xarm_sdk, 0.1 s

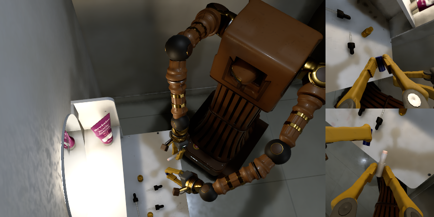R 520 -59 112, 27 20 -94, -39 -87 -30, 14. L 607 -34 109, 3 -84 -55, -28 -53 80, 15. Camera 919 124 1475, -35 -24 -90, -61 80 2
right.set_servo_cartesian([520.0, -59.3, 111.5, -162.5, -9.2, -26.7])
right.set_gripper_position(122)
left.set_servo_cartesian([607.2, -34.2, 109.4, 124.4, -14.3, -7.6])
left.set_gripper_position(127)

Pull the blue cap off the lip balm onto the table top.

right.set_servo_cartesian([527.5, -86.9, 96.9, -166.5, -8.8, -31.7])
right.set_gripper_position(0)
left.set_servo_cartesian([609.0, -23.1, 91.4, 136.8, -18.6, -14.4])
left.set_gripper_position(1)
